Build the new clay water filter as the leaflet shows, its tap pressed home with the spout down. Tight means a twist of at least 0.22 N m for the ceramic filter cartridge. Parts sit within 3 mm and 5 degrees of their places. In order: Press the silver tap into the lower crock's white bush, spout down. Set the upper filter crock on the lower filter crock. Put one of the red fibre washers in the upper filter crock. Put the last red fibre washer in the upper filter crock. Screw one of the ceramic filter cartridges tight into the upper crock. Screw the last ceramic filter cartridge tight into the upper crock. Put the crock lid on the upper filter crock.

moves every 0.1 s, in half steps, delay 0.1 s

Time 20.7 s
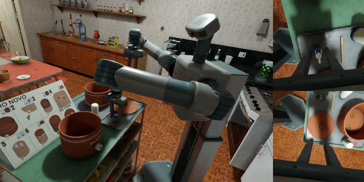C527 R498597511500600500409500541036e516556588 L479662457500600500409500541046e480552383

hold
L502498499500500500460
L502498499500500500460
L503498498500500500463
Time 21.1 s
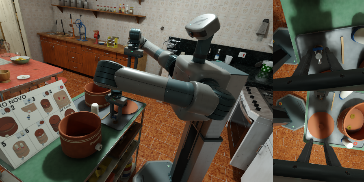C527 R498597511500600500409500541036e516556588 L479662457500600500409500541037e480552383

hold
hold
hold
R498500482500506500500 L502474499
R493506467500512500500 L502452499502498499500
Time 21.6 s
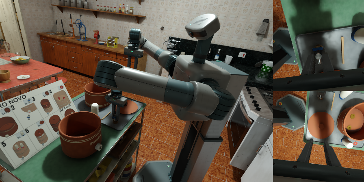C527 R498597511500600500409500541036e516556588 L479662457500600500409500541018e480552383

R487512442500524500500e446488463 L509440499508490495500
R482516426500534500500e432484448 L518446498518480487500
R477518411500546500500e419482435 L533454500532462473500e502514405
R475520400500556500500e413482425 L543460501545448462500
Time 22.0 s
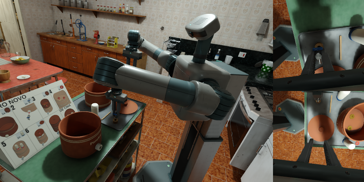C527 R496599503500600500414500552036e508554583 L480655458503600504407501537018e481548379

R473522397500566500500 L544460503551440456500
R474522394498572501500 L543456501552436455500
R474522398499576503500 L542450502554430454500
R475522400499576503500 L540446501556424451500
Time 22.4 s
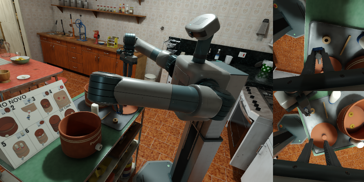C527 R491603487501600501438500578036e493550569 L487648458519592533402517508018e482555356

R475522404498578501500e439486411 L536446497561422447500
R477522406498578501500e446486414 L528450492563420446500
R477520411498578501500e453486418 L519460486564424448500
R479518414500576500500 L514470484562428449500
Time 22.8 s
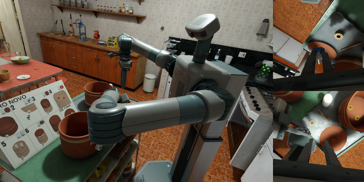C527 R486607471500600500478500598036e482548554 L492640458519569570415548477018e490568330

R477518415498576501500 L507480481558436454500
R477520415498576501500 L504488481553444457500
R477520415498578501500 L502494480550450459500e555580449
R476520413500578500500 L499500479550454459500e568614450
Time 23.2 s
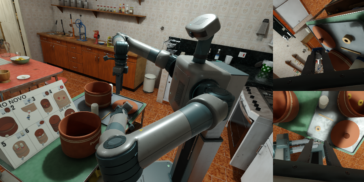C527 R482610456501600500523499597036e474546540 L493636454502537593445578470018e501580314

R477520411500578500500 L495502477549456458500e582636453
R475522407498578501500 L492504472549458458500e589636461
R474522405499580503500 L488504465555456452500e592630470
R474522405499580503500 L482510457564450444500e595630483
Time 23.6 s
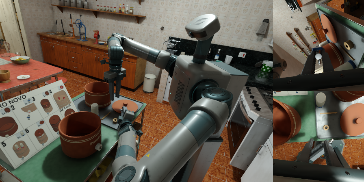C527 R477614441501600501563499577036e469545525 L492636450483512598473595484018e513599306

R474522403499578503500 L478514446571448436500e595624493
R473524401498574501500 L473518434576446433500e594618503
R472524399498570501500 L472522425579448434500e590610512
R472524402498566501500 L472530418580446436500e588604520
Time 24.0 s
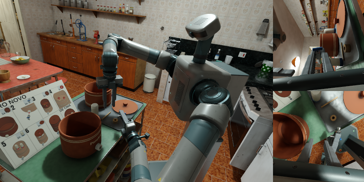C527 R472618424501600501591499541036e466545508 L488638442455487588509598519018e529620303

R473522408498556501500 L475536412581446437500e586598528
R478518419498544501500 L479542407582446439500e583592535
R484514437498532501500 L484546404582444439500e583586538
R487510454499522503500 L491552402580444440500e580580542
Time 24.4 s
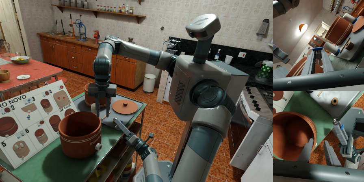C527 R467622408501600501600499508036e465547493 L483644427424475560529570566018e544636307

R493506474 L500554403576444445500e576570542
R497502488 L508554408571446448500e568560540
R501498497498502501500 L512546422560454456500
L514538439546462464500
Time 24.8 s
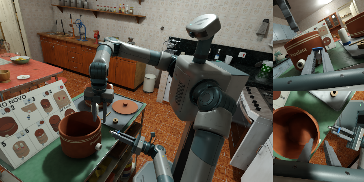C527 R465624402500600501600500498036e465547486 L482653410404486522518523595018e557648313

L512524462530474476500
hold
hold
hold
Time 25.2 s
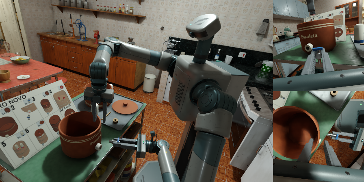C527 R465624402500600500600500498036e465547486 L484658402400500503503500600018e564653316

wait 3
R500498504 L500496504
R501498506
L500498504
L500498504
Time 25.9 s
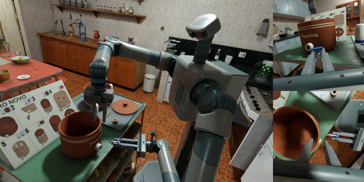C527 R465624402500600500600500498036e465547487 L484658402400500502502500600018e564654317

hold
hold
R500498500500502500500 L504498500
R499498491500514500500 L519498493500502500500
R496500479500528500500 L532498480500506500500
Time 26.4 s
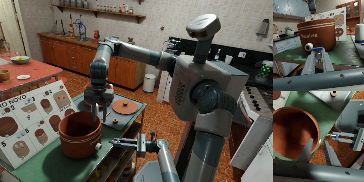C527 R465624402500600500600500498036e465547487 L484658402400500502502500600018e563654317

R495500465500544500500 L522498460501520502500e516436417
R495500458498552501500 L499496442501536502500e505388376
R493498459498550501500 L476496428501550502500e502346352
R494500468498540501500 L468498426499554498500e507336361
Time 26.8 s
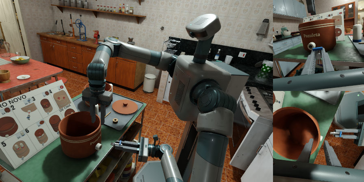C527 R464624397501600500597500477036e466547482 L487658397401499512512499599018e566645306

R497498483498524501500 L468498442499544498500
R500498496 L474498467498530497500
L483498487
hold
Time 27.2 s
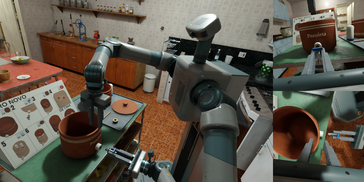C527 R463624393500600500591500460036e466547478 L481658386407500538538499593018e567623287

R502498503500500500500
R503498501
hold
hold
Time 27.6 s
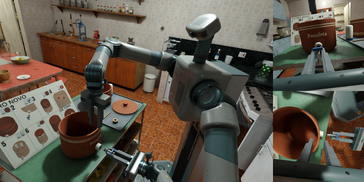C527 R463624393500600499591500459036e466547478 L480658385408501540540499592018e567621286

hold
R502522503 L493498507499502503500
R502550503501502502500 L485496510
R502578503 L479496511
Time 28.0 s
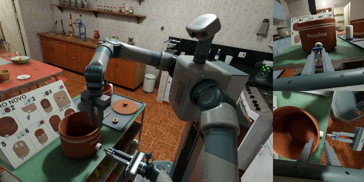C527 R463626393500600500591500459036e466547478 L479658386408500540540500592018e567621287

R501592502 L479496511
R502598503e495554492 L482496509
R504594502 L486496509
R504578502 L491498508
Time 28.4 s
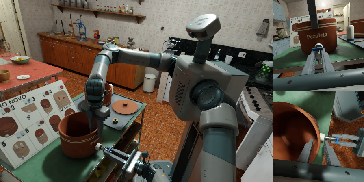C527 R463641393500600500591501459036e465555476 L476658387409500540540500591018e564622288

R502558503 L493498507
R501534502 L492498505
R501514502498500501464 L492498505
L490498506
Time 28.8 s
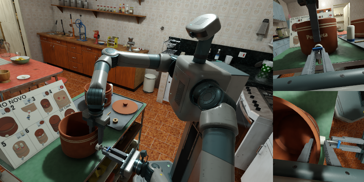C527 R463651393500600500591500459033e465562475 L474658388409500540540500591018e563623288

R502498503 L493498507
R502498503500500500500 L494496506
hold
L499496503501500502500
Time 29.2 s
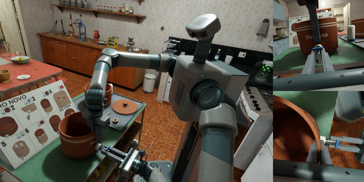C527 R463651393500600500591500459009e465562476 L473658389409500541541500591018e562623289

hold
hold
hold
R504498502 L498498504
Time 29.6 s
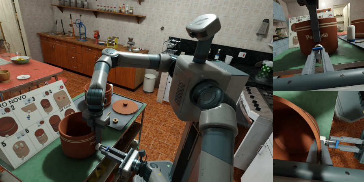C527 R463651393500600500591500459009e465562476 L472658389409499541541500591018e562624289

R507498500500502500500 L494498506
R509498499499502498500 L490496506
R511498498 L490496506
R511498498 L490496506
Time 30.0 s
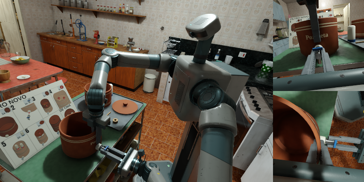C527 R463651393500600500591500459009e465562476 L471658389409499541541500591018e561624290

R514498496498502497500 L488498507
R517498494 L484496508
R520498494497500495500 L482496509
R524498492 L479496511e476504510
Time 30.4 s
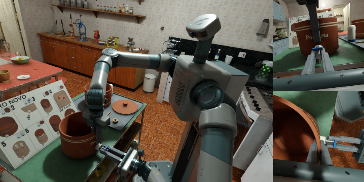C527 R463651393500600500591500459009e465562476 L471658389409499541541500591018e561624290

R525498491496500493500 L477496512
R527498490
hold
hold
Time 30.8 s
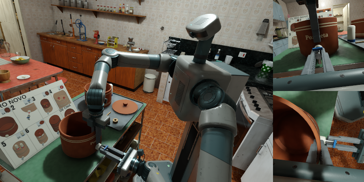C527 R463651393500600500591500459009e465563476 L471658390409499541541500591018e560624290

R522498491497500495500 L484496508
R517498494498500497500 L487496506
R511498495499500498500 L492496503
R506498499 L497496502
R501498502500500500500 L500496500
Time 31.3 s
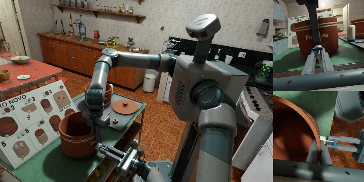C527 R463651393500600500591500459009e465562476 L471658390409499541541500591018e560624290

R495498503501500502500 L504496500
hold
R494498506 L504496500
hold
hold
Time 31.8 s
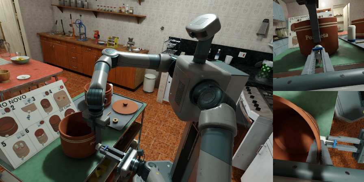C527 R463651393500600500591500459009e465562476 L471658390409499541541500591018e560624290

R502498503500500500500 L501498502500500500500
hold
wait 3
L501498502
hold
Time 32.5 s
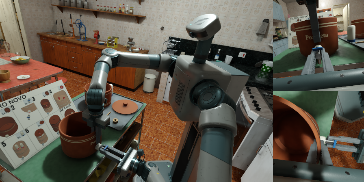C527 R463651393500600500591500459009e465563476 L471658390409500541541500591018e560624290

hold
R502498503500500500527 L501498502500500500526
hold
hold
hold
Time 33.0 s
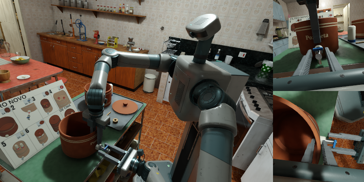C527 R463651393500600500591500459036e465562476 L471658389409499541541499591044e560624290

hold
R499482503501502502500 L511498498
R498454504 L524498492498498501500
R495418503 L535498488
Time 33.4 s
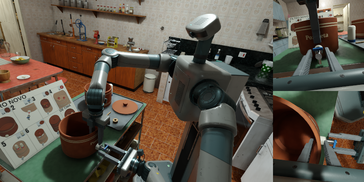C527 R463651393500600500591500459036e465562476 L471658389409499541541500591044e560624290

R498388504 L543496485
R500384504 L544496484
R501398506500498500500 L546498483
R495428522500494500500 L544498484
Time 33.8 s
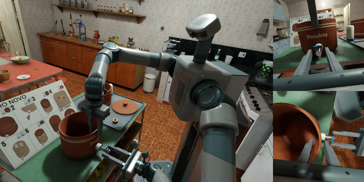C527 R462635393499600500591501458036e465553477 L477658387408500540540500592044e565622287

R485452545500486500500 L544498484
R471472577500474500500 L544498484
R460480610500462500500 L544498484
R451488632500448500500 L541498486e520482487
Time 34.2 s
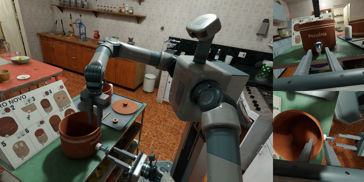C527 R460625399499600500594501465036e465548484 L484658383408499540540500592044e571620285

R448492646500438500500 L533498489
R445498650502430499500e505510636 L524498492
R444500651502424499500
R445502650502420499500
